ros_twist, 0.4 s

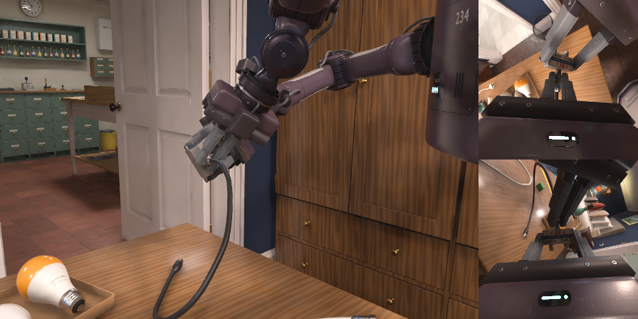R 536 -16 161, 34 89 -29, 49 10 86, 54. L 520 18 168, 58 -15 -80, -78 -40 -49, 11. Base. Camera 402 631 294, 11 -97 -20, -99 -11 1

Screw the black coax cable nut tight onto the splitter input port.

right_twist: {linear: {x: 0.000, y: 0.000, z: 0.000}, angular: {x: 0.00, y: 0.00, z: 0.00}}
right_gripper: {position: 0.040}
left_twist: {linear: {x: -0.002, y: -0.001, z: 0.001}, angular: {x: 0.33, y: -0.48, z: -0.15}}
left_gripper: {position: 0.008}
cmd_vel: {linear: {x: 0.000, y: 0.000}, angular: {z: 0.000}}
